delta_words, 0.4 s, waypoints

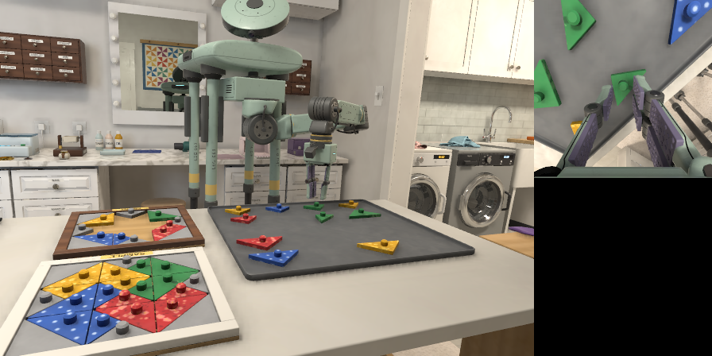R 160 237 1025, 0 100 0, -85 0 53, 26. Base. Camera 293, 1 19 98, 100 -4 0

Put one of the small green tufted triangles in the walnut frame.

R down 20 near 1 tipaway 0 B500500500
